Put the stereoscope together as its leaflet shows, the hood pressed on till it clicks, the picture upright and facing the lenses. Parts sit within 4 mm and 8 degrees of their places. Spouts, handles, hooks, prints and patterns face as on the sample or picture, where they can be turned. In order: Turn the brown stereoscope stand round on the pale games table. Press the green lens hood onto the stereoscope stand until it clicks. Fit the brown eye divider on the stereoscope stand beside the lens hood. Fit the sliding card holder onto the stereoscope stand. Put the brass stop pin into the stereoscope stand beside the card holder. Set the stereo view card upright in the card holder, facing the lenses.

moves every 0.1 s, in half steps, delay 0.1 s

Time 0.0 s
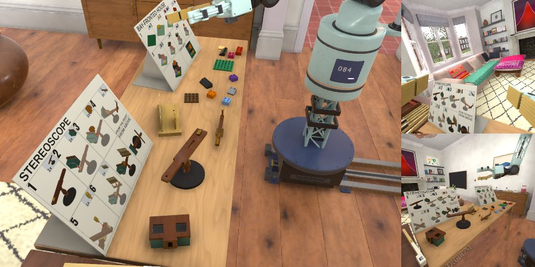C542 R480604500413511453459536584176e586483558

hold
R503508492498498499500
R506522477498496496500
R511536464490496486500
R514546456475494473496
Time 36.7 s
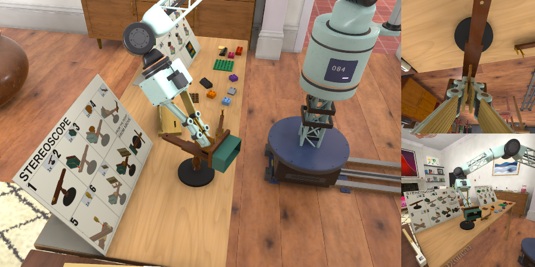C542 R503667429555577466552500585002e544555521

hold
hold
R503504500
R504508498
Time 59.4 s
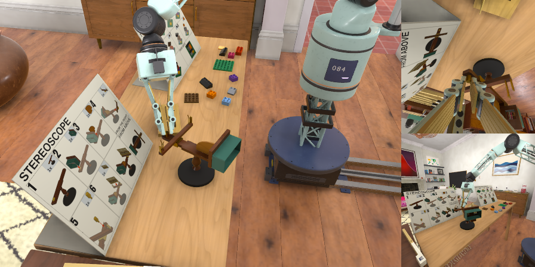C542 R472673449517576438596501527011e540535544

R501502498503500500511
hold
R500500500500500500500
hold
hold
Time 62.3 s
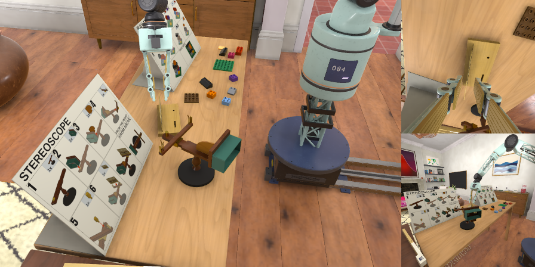C542 R461682505507587450599500513031e535524571

R502540477502502501500
R503530482
R504522488
R501518491
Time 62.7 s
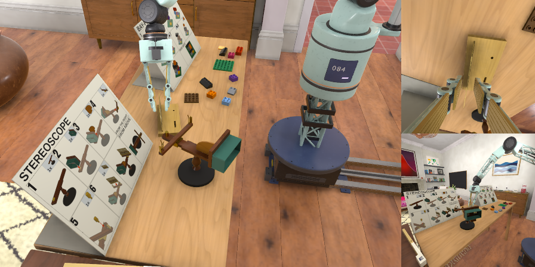C542 R461690500506587451599500512031e533531567

R499510494
hold
hold
R502500501500500500470
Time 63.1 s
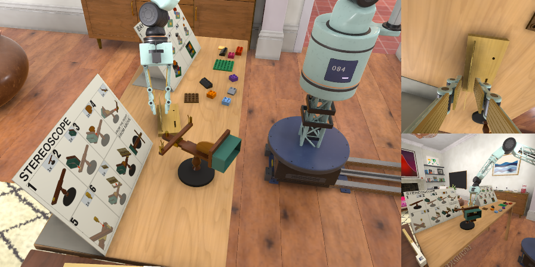C542 R461692500506587451599500512031e533531566

hold
R500500500
hold
hold
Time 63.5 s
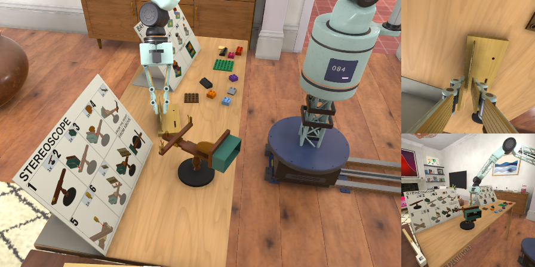C542 R461692500506587451599500512002e533531566

hold
hold
hold
hold
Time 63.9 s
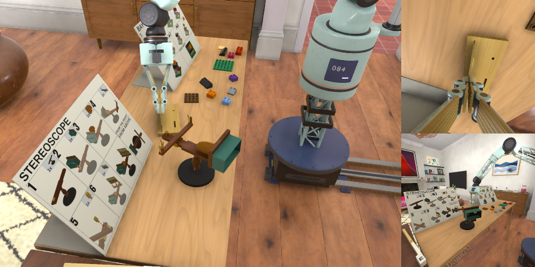C542 R461692500506587451599500512000e533532566

hold
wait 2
R500482500
R500466500
R502452497
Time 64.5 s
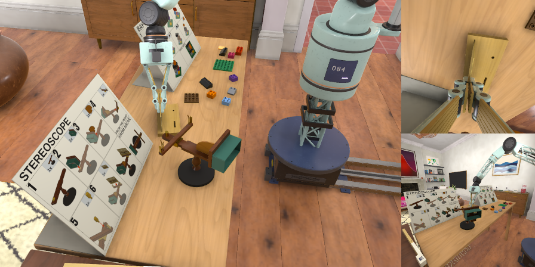C542 R461688500506587451599500512000e534529567

R504448488
R511430466501508498500
R519414442500518500500
R528410419500526500500
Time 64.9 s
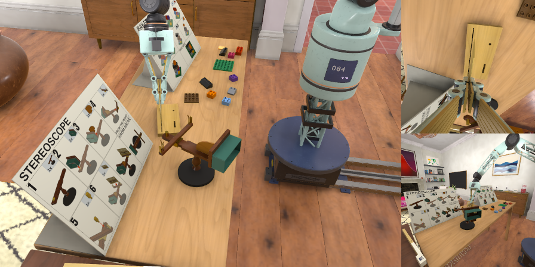C542 R463673493502587450600500505000e542518564

R533414408500532500500
R534418399500536500500
R536422398500538500500
R534432399500538500500
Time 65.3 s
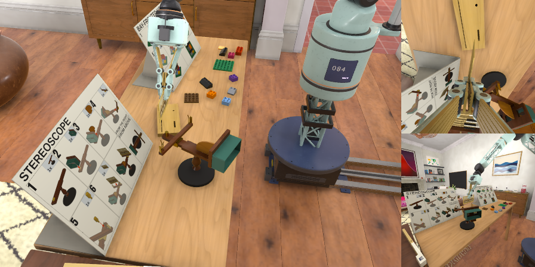C542 R471656472489587452598500479000e558504553

R532440403500538500500
R530450409499534502500
R530460413499530502500
R526482422497524500500
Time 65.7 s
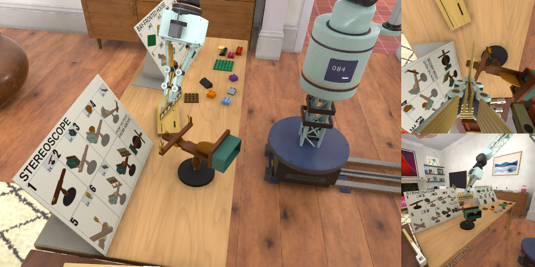C542 R477644452477587456589501454000e572497542

R522508435498516499500
R514522456497508500500
R507522480
R501514498
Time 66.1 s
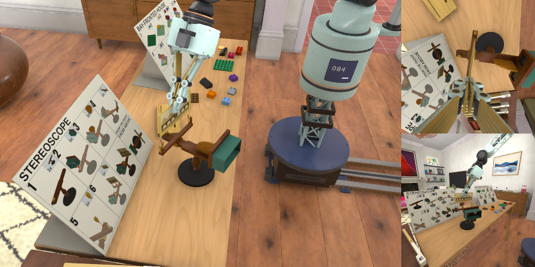C542 R481647442473587458585501447000e575499535

hold
hold
R500500500501500498500
hold
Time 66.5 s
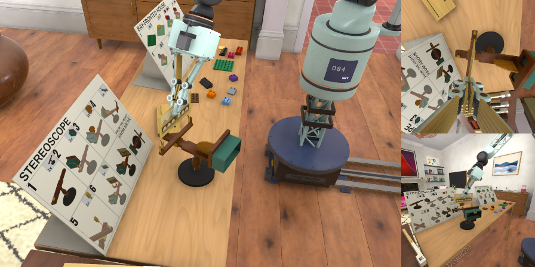C542 R481648443474587457585500448000e574500535

hold
hold
R502502501
R502508501
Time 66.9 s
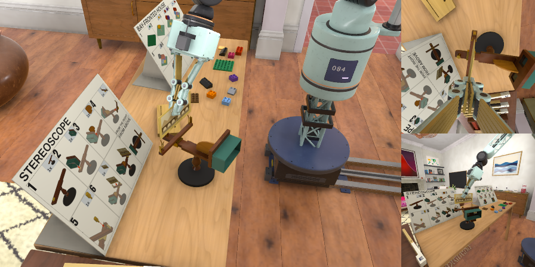C542 R481649443474587458585500448000e574500535

R500510500
R500510500
R500508500
R500508500
